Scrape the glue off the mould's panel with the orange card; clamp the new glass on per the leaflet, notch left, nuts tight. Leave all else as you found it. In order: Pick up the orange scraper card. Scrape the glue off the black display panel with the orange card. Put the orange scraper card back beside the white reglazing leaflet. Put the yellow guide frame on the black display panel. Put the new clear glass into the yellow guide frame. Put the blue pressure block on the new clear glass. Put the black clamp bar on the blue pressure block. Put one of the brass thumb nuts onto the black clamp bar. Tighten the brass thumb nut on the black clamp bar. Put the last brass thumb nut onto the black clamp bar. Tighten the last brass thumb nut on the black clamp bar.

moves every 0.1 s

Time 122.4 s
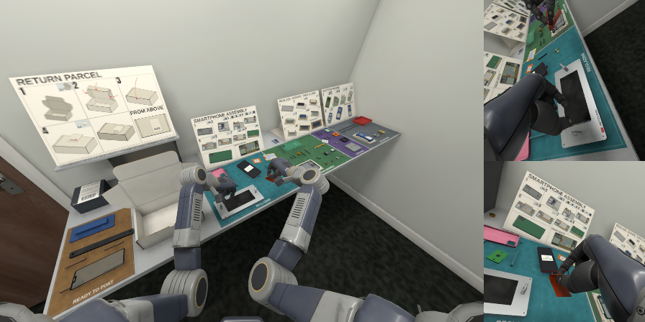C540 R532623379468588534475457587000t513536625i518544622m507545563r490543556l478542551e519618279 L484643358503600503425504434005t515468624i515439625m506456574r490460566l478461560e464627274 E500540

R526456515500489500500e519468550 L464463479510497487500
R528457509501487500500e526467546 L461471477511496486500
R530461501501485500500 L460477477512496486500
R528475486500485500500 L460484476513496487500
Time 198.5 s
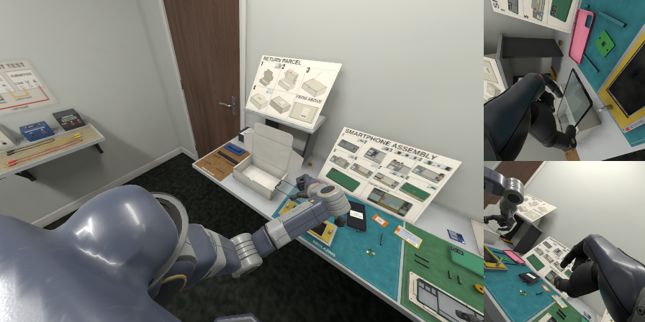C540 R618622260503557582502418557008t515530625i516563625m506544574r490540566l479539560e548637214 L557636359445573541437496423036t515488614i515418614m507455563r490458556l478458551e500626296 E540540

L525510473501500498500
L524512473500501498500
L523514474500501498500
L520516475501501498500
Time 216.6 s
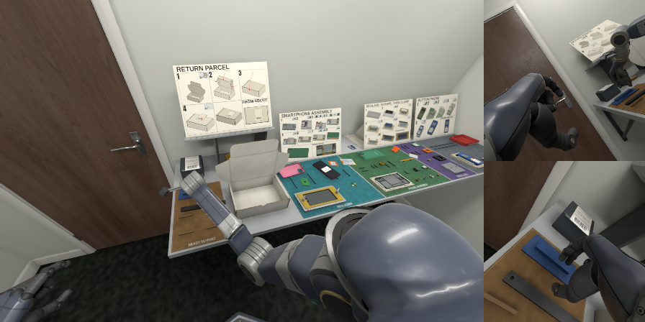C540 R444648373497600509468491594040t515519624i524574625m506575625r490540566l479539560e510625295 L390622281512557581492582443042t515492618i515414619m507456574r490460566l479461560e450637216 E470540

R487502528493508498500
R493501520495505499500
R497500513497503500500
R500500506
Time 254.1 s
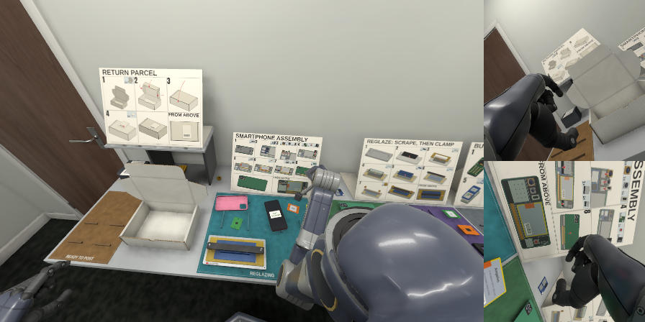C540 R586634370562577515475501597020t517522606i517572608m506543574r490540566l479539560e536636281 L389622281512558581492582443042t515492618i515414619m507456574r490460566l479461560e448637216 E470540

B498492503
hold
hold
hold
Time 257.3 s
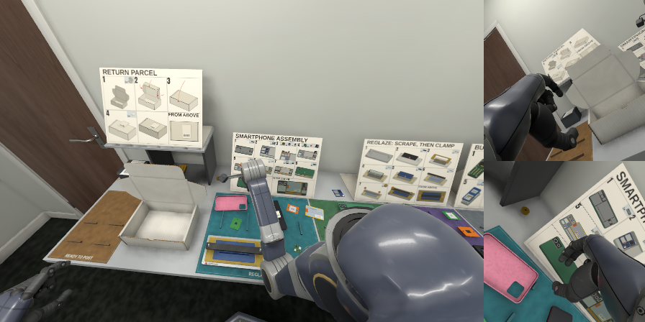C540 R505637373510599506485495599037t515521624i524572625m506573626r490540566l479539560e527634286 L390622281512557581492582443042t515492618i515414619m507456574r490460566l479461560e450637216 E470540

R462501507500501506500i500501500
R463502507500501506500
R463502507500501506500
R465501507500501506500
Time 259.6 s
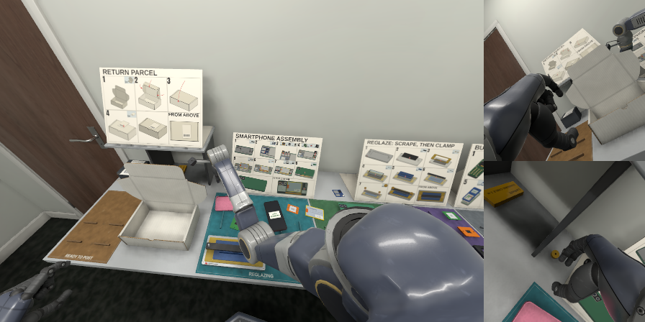C540 R470642390498600496486503599038t515520624i524573625m506573626r490540566l479539560e511621304 L390622281512557581492582443042t515492618i515414619m507456574r490460566l479461560e450637216 E470540

R494516511504503501500
R498516512504503501500
R499515513502503500500
R500513515502503499500
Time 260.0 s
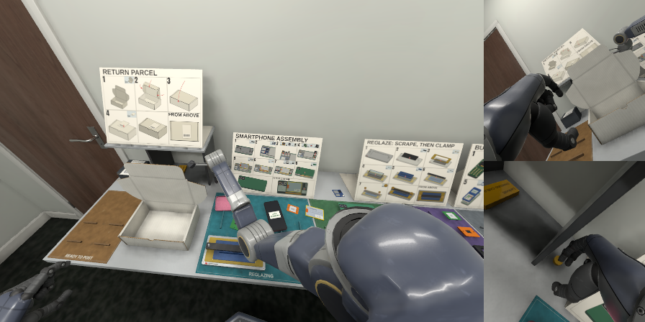C540 R468649396497600500491499600038t515520624i524573625m506573626r490540566l479539560e511620305 L390622281512557581492582443042t515492618i515414619m507456574r490460566l479461560e450637216 E470540

R500512515
R501510513501502500500
R501508512501502499500
R501508512501502499500
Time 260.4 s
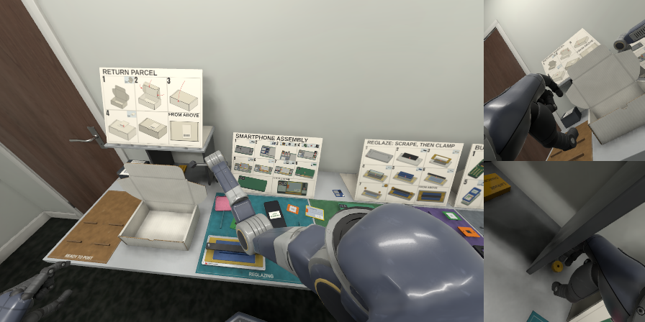C540 R468654402499600502494498600038t515520624i524573625m506573626r490540566l479539560e510617308 L390622281512557581492582443042t515492618i515414619m507456574r490460566l479461560e450637216 E470540

R501508512501502499500
R501507510
R501504506
R501501503
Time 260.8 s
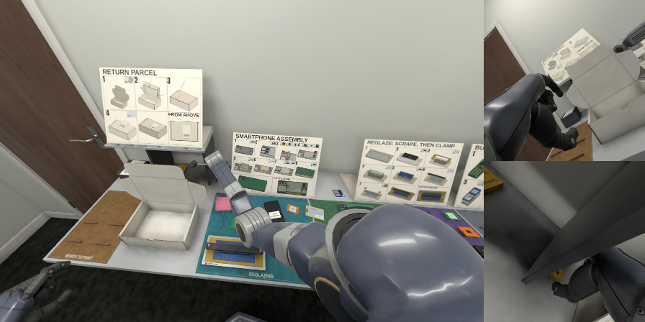C540 R468657407500600502496498600038t515520624i524573625m506573626r490540566l479539560e509614311 L390622281512557581492582443042t515492618i515414619m507456574r490460566l479461560e450637216 E470540

R501500500500501500500
hold
hold
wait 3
R501498499
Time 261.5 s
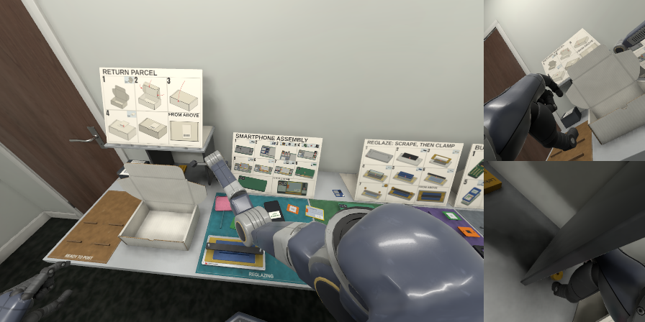C540 R468657407500600502497498600038t515520624i524573625m506573626r490540566l479539560e509614311 L390622281512557581492582443042t515492618i515414619m507456574r490460566l479461560e450637216 E470540

hold
hold
hold
R501504499
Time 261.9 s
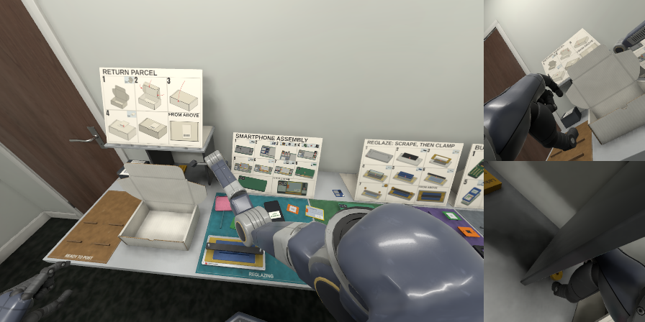C540 R468657407500600502497498600038t515520624i524573625m506573626r490540566l479539560e509614311 L390622281512557581492582443042t515492618i515414619m507456574r490460566l479461560e450637216 E470540

R501508500
R502509500
R501507499
R501506499
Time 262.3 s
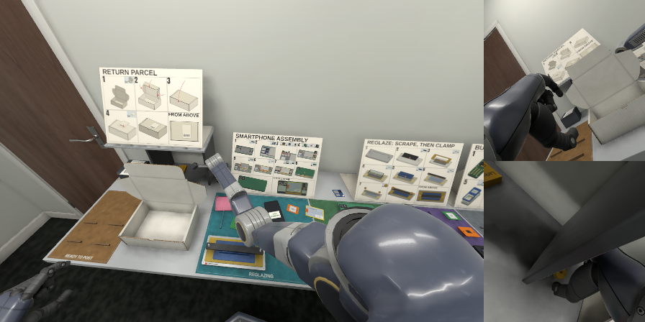C540 R469661407500600502497498600038t515520624i524573625m506573626r490540566l479539560e510614311 L390622281512557581492582443042t515492618i515414619m507456574r490460566l479461560e450637216 E470540

R500504499
R501502499
hold
hold
Rt500504500i500496500m500495499
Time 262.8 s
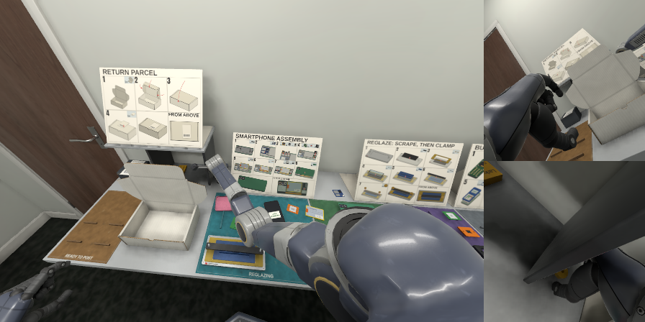C540 R469662407500600502496498600037t515520624i524573625m506573626r490540566l479539560e510614311 L390622281512557581492582443042t515492618i515414619m507456574r490460566l479461560e450637216 E470540

Ri500495500m500494499
Rt500504500i500495500m500495500
Rt499504500i500495500m500496500
Ri500495500m500496500
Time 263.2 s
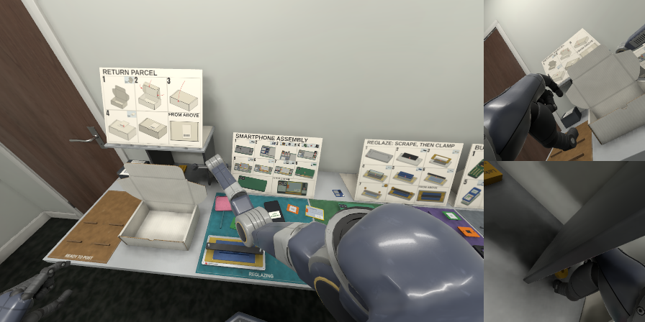C540 R469662407500600502497498600026t515525624i524566626m506566625r490540566l479539560e510614311 L390622281512557581492582443042t515492618i515414619m507456574r490460566l479461560e450637216 E470540

Rt500504500i500495500m500495500
Rt500504500i500494500m500495500
Rt500504500i500494500m500495500
Rt500501500i500499500m500499500
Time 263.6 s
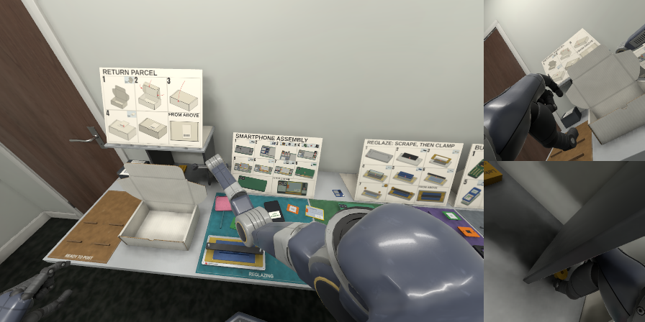C540 R469662407500600502497498600020t515526625i524561626m506561626r490540566l479539560e510614311 L390622281512557581492582443042t515492618i515414619m507456574r490460566l479461560e450637216 E470540

Rt501512497i499495498m500496498r500500498l500500498
Rt502523493i498490496m499491496r500500497
Rt503529489i498486495m499488494r500500497l501500497
Rt503527490i498486495r500500497
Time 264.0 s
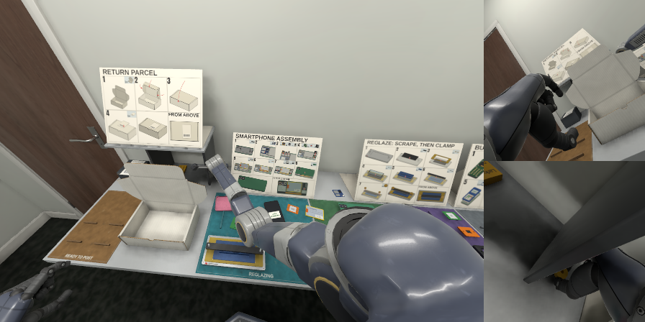C540 R469662407500600502497498600016t515529624i524561626m506560625r490540563l479539557e510614311 L390622281512557581492582443042t515492618i515414619m507456574r490460566l479461560e450637216 E470540

Rt503528490i497484494m500487494r500500497l501501497
Rr500500497
Rr500500497l500500498
Rr500500497l500500498
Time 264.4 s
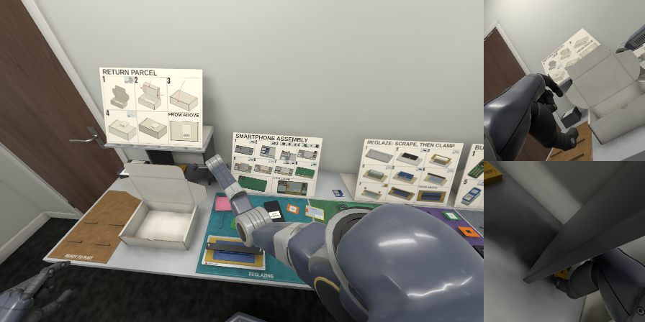C540 R469662407500600502497498600016t515529624i524561626m506560625r491540559l479540554e510614311 L390622281512557581492582443042t515492618i515414619m507456574r490460566l479461560e450637216 E470540

hold
R501496499r500501498l500501498
R500492499
R500489499
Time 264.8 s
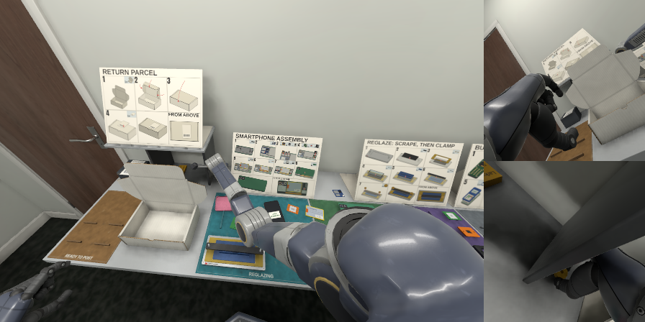C540 R468660407500600502497498600016t515529624i524561626m506560625r491541557l479541552e510614311 L390622281512557581492582443042t515492618i515414619m507456574r490460566l479461560e450637216 E470540

R500486498r499501499l500501499
R500484490500498501500
R500483483500497501500
R501486483500498501500r500502499
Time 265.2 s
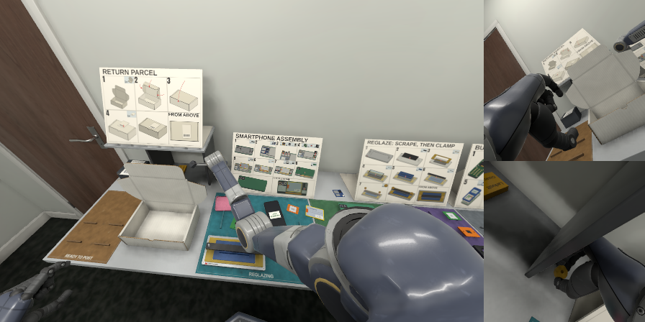C540 R468654402499600503494497600016t515529624i524561626m506560625r490542556l478542551e510617308 L390622281512557581492582443042t515492618i515414619m507456574r490460566l479461560e450637216 E470540

R501488485499498501500
R501489485
R501488485499498501500
R502487484499497501500
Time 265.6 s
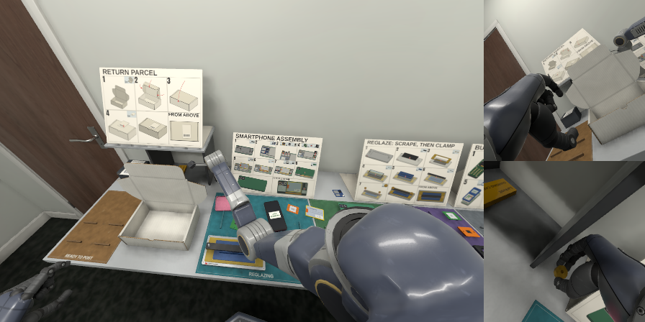C540 R468649396497600501491498600016t515529624i524561626m506560625r490543556l478542551e511620305 L390622281512557581492582443042t515492618i515414619m507456574r490460566l479461560e450637216 E470540

R503484484498497501500
R504482486497497500500
R506482488496497500500
R511484488498498499500
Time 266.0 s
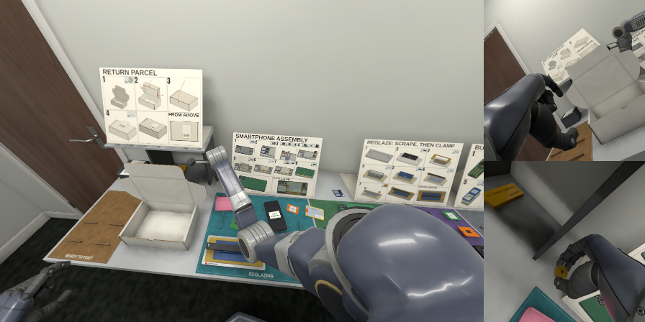C540 R470642390497600497487502599016t515529624i524561626m506560625r490543556l478542551e511621303 L390622281512557581492582443042t515492618i515414619m507456574r490460566l479461560e450637216 E470540

R516487486
R520491485501500499500
R522495485501500498500
R521497483502500498500
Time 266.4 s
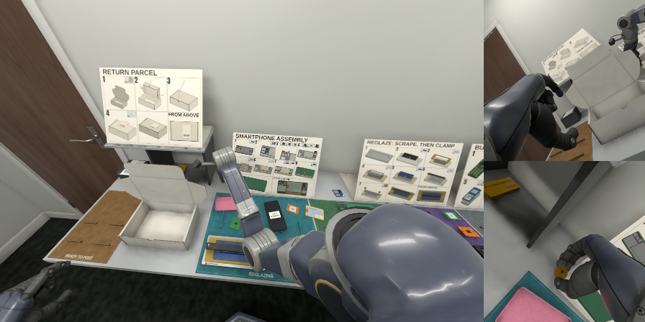C540 R479638384500600499486501599016t515529624i524561626m506560625r490543556l478542551e515625299 L390622281512557581492582443042t515492618i515414619m507456574r490460566l479461560e450637216 E470540

R518499483503500500500
R514500484504501500500
R511500487504501500500
R506499492
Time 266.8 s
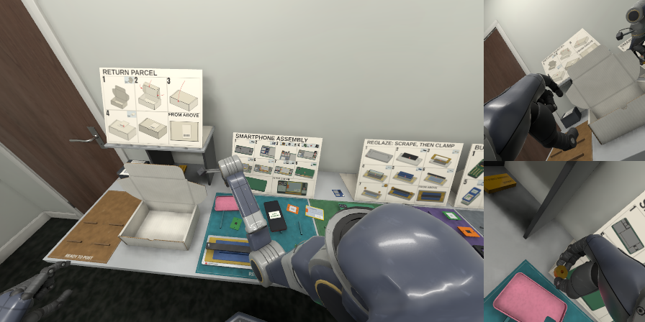C540 R484638378499600505487495599016t515529624i524561626m506560625r490543556l478542551e520630292 L390622281512557581492582443042t515492618i515414619m507456574r490460566l479461560e450637216 E470540

R503500497
R501500499
hold
Rt504528489m499488495 B499501500
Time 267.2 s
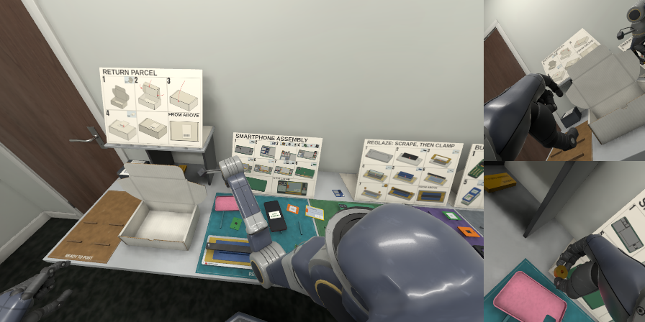C540 R484638378499600505487495599016t515529624i524561626m506560625r490543556l478542551e520630292 L390622281512557581492582443042t515492618i515414619m507456574r490460566l479461560e450637216 E470540

B494505498
B485512495
B474520491
B465528488
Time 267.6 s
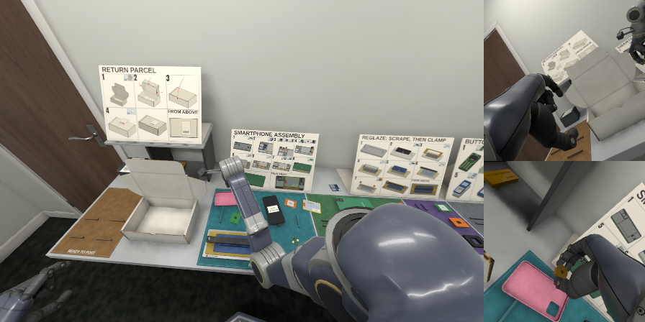C540 R484639376499600504487496599016t515530624i524561626m506560625r490543556l478542551e520630292 L390622280512558581492582443042t515492618i515414619m507456574r490460566l479461560e450637216 E470540

B458534486
B454537485
B453538485
B455537485
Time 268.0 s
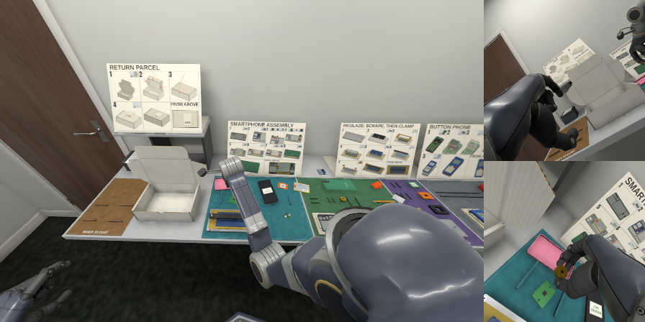C540 R484638378499600505487495599016t515530624i524561626m506560625r490543556l478542551e520630295 L390622281512557581492582443042t515492618i515414619m507456574r490460566l479461560e450637220 E470540

B459533486
B466528488
B475521491
B484512495
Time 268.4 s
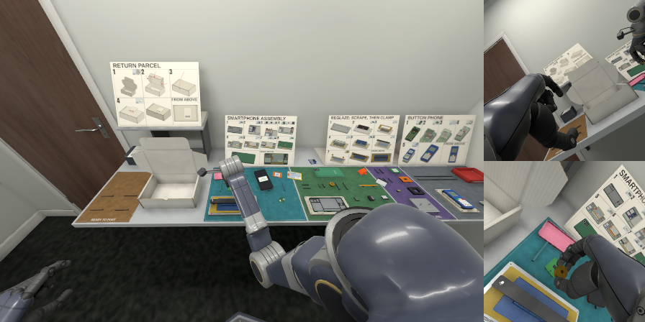C540 R484638379499600505487495599016t515530624i524561626m506560625r490543556l478542551e520630295 L390622282512557581492582444042t515492618i515414619m507456574r490460566l479461560e450637219 E470540

hold
hold
hold
hold
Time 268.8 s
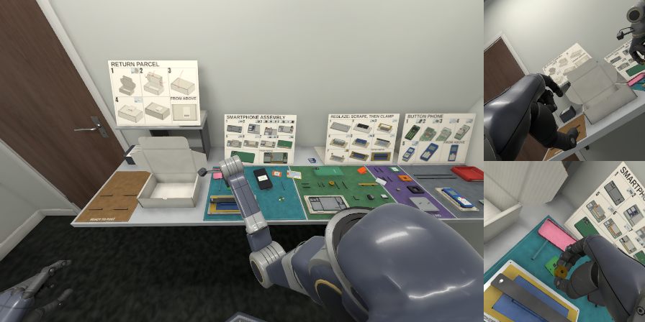C540 R484639378499600504487495599016t515530624i524561626m506560625r490543556l478542551e520630291 L390622281512558581492582443042t515492618i515414619m507456574r490460566l479461560e449637215 E470540

hold
hold
hold
hold
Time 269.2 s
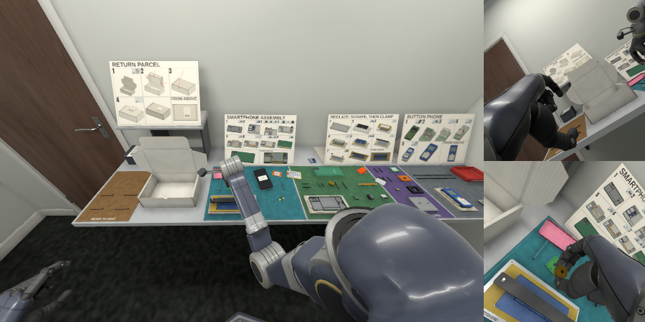C540 R484638378499600505487495599016t515530624i524561626m506560625r490543556l478542551e520630292 L390622281512557581492582443042t515492618i515414619m507456574r490460566l479461560e450637217 E470540

hold
hold
R499499498500495500500
R498499496500489500500
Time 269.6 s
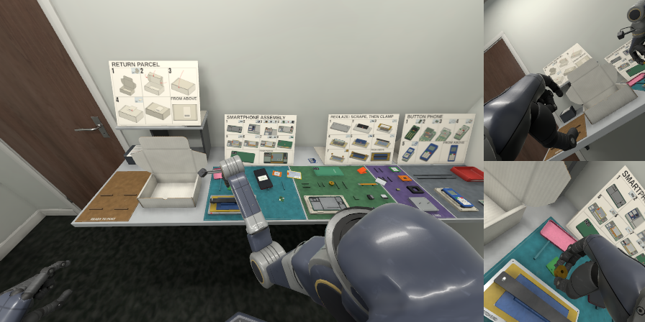C540 R484638377499600505482495598016t515530624i524561626m506560625r490543556l478542551e521630292 L390622281512557581492582443042t515492618i515414619m507456574r490460566l479461560e450637216 E470540

R497500495500485500500
R496501495500482500500
R495500496499481500500
R495500496499482500500
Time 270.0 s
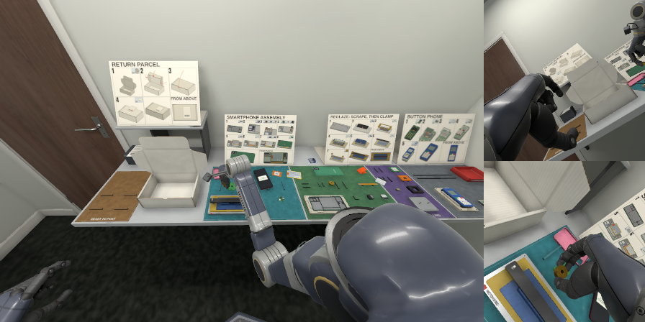C540 R481639376499600504457496590016t515530624i524561626m506560625r490543556l478542551e522631292 L390622281512557581492582443042t515492618i515414619m507456574r490460566l479461560e450637216 E470540

R495500495500482500500
R495500494500482500500
R496500494500482500500
R496500495499482500500
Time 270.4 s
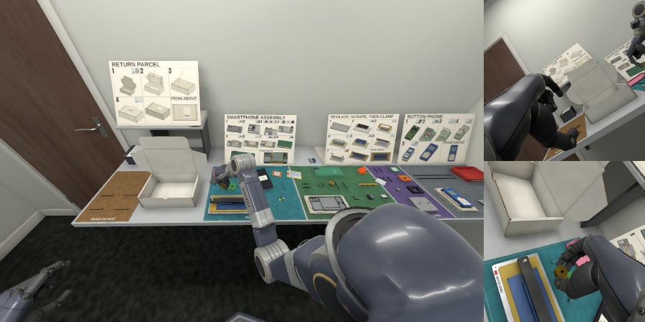C540 R479639373498600503434497575016t515530624i524561626m506560625r490543556l478542551e523630294 L390622281512557581492582443042t515492618i515414619m507456574r490460566l479461560e450637216 E470540

R495501495499482500500
R495500495500482500500
R494500495500482500500
R495500495499482500500
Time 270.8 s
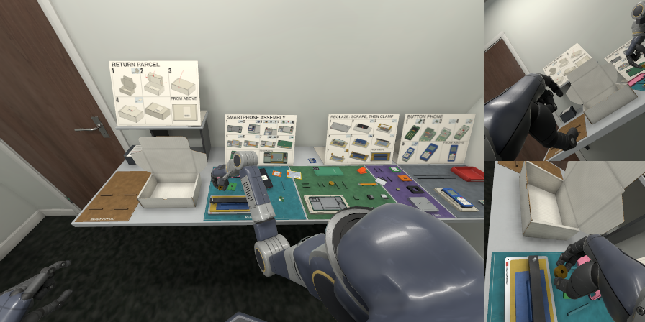C540 R476640372498600502416498554016t515530624i524561626m506560625r490543556l478542551e524629297 L390622281512557581492582443042t515492618i515414619m507456574r490460566l479461560e450637216 E470540

R495500494499482500500
R495500494500482500500
R495500495500482500500
R495501495500482500500
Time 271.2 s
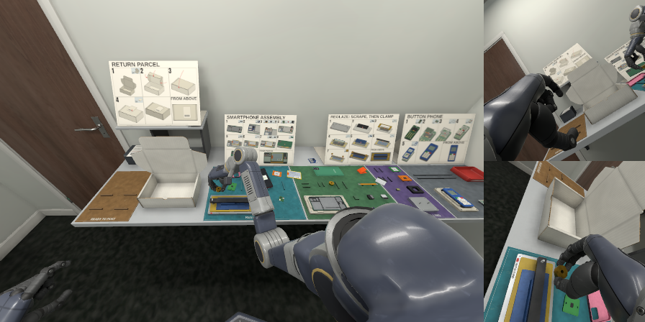C540 R474640369498600501404498528016t515530624i524561626m506560625r490543556l478542551e523626301 L390622281512557581492582443042t515492618i515414619m507456574r490460566l479461560e450637216 E470540

R495501495500482500500
R495500495500482500500
R495500495499482500500
R495500494499482500500
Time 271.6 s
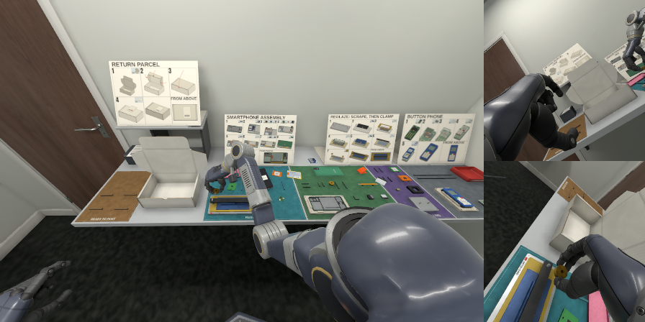C540 R471641367498600500400498501016t515530624i524561626m506560625r490543556l478542551e523623306 L390622281512557581492582443042t515492618i515414619m507456574r490460566l479461560e450637216 E470540

R495500494500482500500
R495500495500482499500
R495500495500482499500
R495500495500482500500
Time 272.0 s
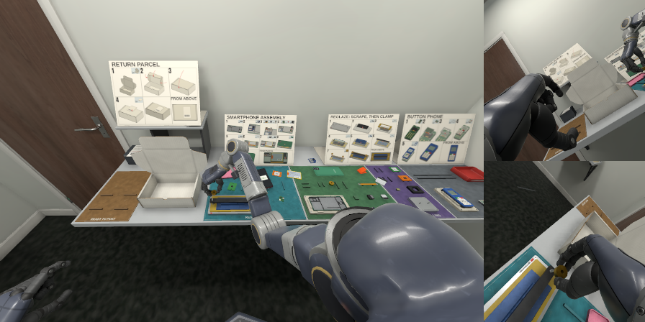C540 R469641365500600499404499473016t515530624i524561626m506560625r490543556l478542551e521619311 L390622281512557581492582443042t515492618i515414619m507456574r490460566l479461560e450637216 E470540

R495500495500482500500
R495500495500483500500
R496500496501486500500
R498499497500490500500
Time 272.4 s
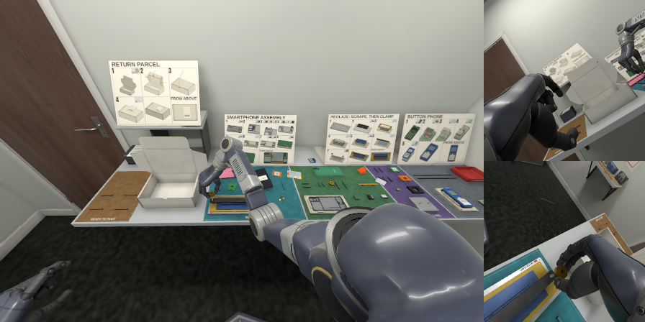C540 R467641364500600500412500452016t515530624i524561626m506560625r490543556l478542551e519615315 L390622281512557581492582443042t515492618i515414619m507456574r490460566l479461560e450637216 E470540

R500499497500495500500
R500499498500498500500t503527490i497483494
hold
hold
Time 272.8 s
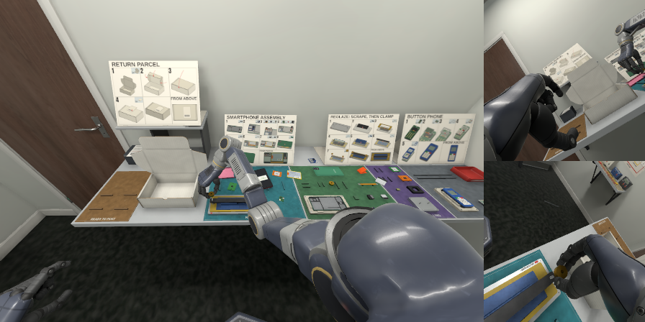C540 R467641364500600500414500449016t515530624i523561626m506560625r490543556l478542551e519614316 L390622281512557581492582443042t515492618i515414619m507456574r490460566l479461560e450637216 E470540

R500506501
R500513502
R500514501
R501511500
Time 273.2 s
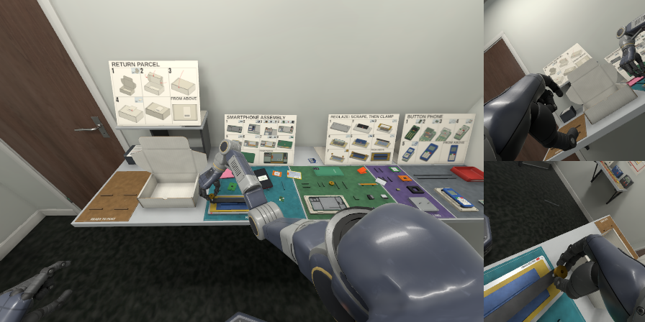C540 R466646364500600499414500449016t515529624i523561626m506560625r490543556l478542551e519614316 L390622281512557581492582443042t515492618i515414619m507456574r490460566l479461560e450637216 E470540

R501505499
hold
hold
R500500499
R500501500
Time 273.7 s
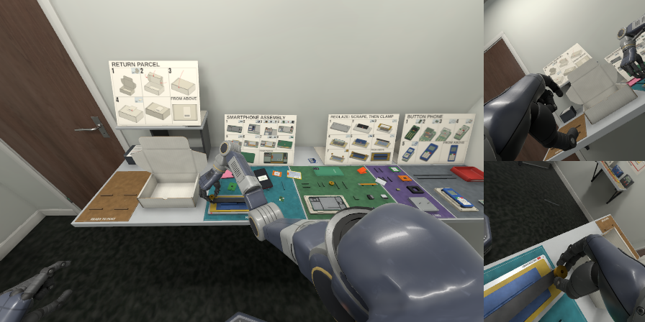C540 R466648364500600499414500449016t515529624i523561626m506560625r490543556l478542551e519615316 L390622281512557581492582443042t515492618i515414619m507456574r490460566l479461560e450637216 E470540

R500501499
R500500499
R500500499
R501500500
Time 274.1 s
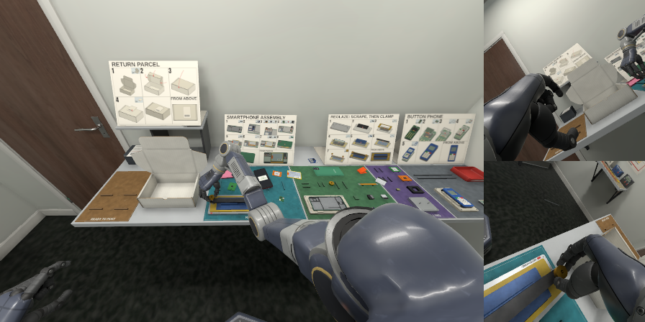C540 R466648364500600499414500449016t515529624i523561626m506560625r490543556l478542551e519615316 L390622281512557581492582443042t515492618i515414619m507456574r490460566l479461560e450637216 E470540

R501500499
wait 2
R501500498
R501500499
R501500500t502527490i498483493m500489495
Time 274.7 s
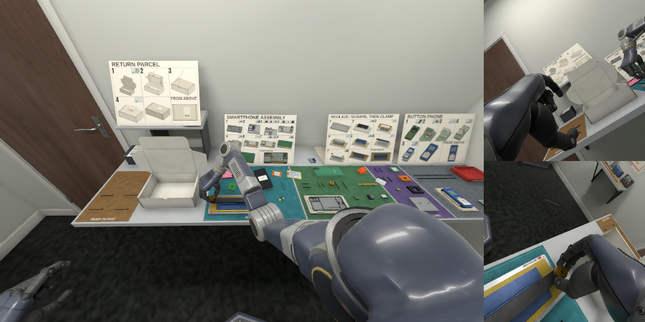C540 R466648364500600500414500449016t515529624i523561626m506560625r490543556l478542551e519615315 L390622281512557581492582443042t515492618i515414619m507456574r490460566l479461560e450637216 E470540

hold
R501500500
hold
R500500499
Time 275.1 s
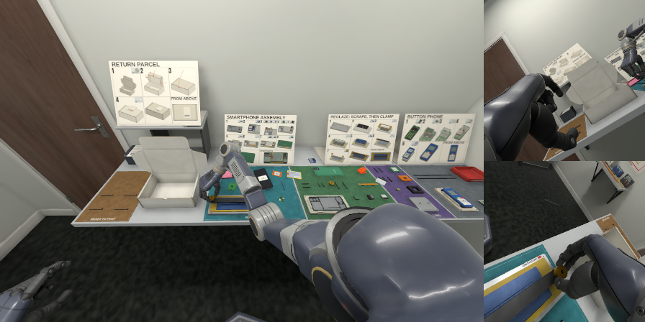C540 R466649365500600499414500449016t514529624i525560625m507560625r490543556l478542551e519615316 L390622281512557581492582443042t515492618i515414619m507456574r490460566l479461560e450637216 E470540

R500501499
R501502499
R501502499
R501501499
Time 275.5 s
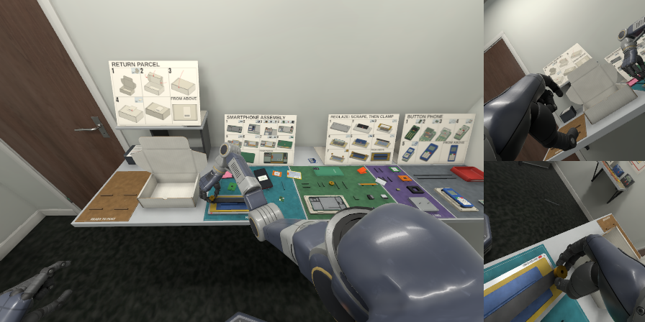C540 R466650364500600499414500449016t513529624i525560625m507560625r490543556l478542551e519615315 L390622281512557581492582443042t515492618i515414619m507456574r490460566l479461560e450637216 E470540

Rt505527490
hold
hold
R501500499501520500500
R501500500501539500500
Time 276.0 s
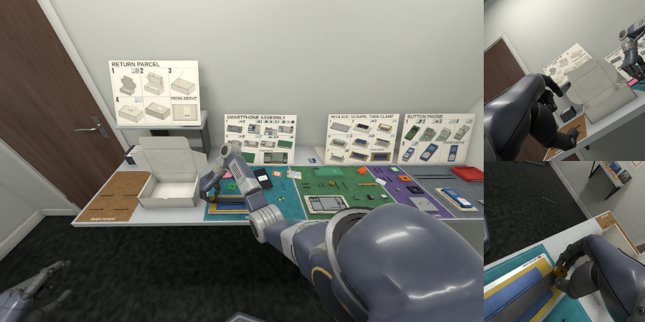C540 R466650364500600500409500459016t514529624i525560625m507560625r490543556l478542551e521618312 L390622281512557581492582443042t515492618i515414619m507456574r490460566l479461560e450637216 E470540

R501499500500545500500t506528489
R501500500500546500500
R501500500500546500500
R501500499500546500500
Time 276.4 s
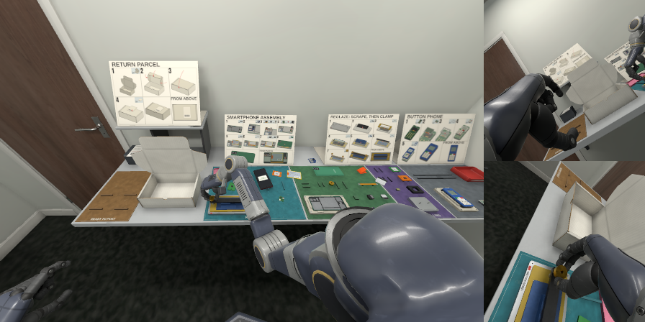C540 R466650365500600500404500527016t515529624i525561625m507560625r490543556l478542551e523628298 L390622281512557581492582443042t515492618i515414619m507456574r490460566l479461560e450637216 E470540

R501500499500546500500
R501500499500546500500
R501500499500546499500
R501500499500546499500
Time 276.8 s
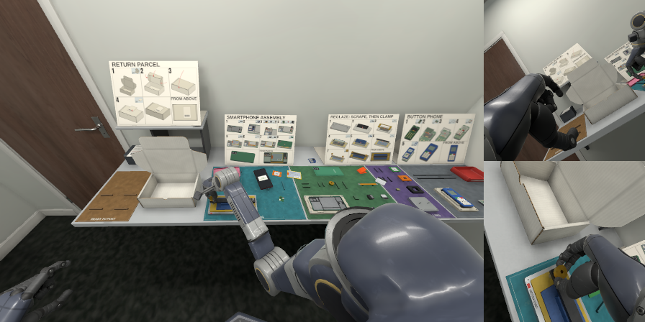C540 R467650365500600500443500582016t515529624i525561625m507560625r490543556l478542551e523632288 L390622281512557581492582443042t515492618i515414619m507456574r490460566l479461560e450637216 E470540

R501500499500546500500
R501500500500543500500
R501499500500528500500
hold
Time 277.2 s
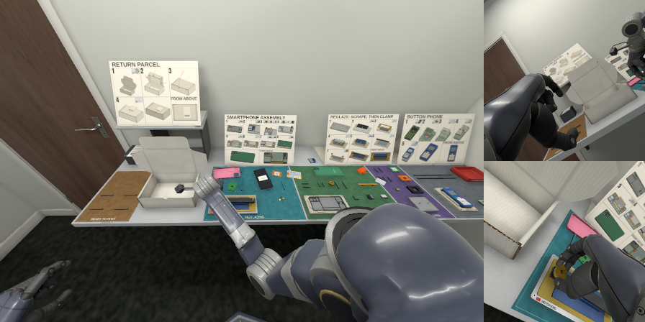C540 R467650365499600501498499600016t515529624i525560625m507560625r490543556l478542551e518631287 L390622281512557581492582443042t515492618i515414619m507456574r490460566l479461560e450637217 E470540

hold
hold
Rt503515496i498492497m499494498
Rt499500500i500499500m500499500
Rt500499500i500501500m500501500
